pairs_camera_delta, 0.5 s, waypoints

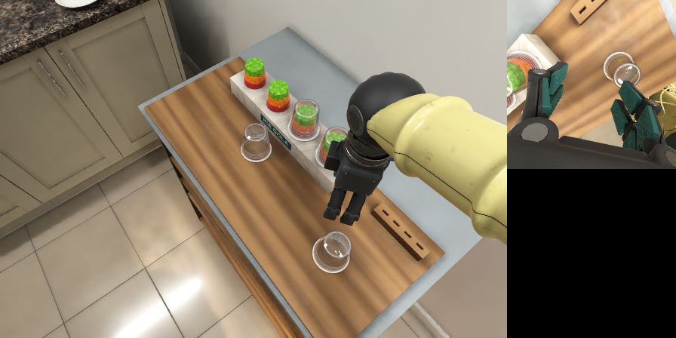R 161 45 576, 3 49 87, -33 83 -45, 74. Camera 1566, -3 -49 -87

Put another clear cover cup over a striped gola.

position x=-5 y=+81 z=+6 rotation rx=-0.7 ry=+0.0 rz=+0.1
